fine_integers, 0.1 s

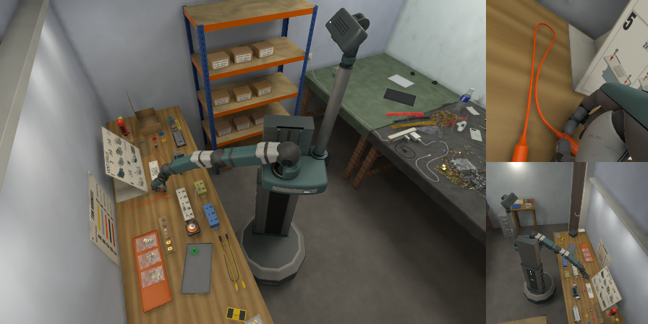R -9 -729 -2, -2 12 -99, -7 -99 -12, 1, tips 18 34 106, 19 56 108, 6 44 65. Base. Camera 866 -132 1311, -66 -6 -75, -9 100 0
-873,-72917,-176,-30154,1075,305,112,1794,3406,10605,1924,5593,10798,646,4443,6549,0,0,0

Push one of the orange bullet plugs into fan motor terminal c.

-1308,-73197,-321,-30280,-752,1593,0,1760,3661,10460,1961,5296,10665,647,4453,6551,-11,0,-1
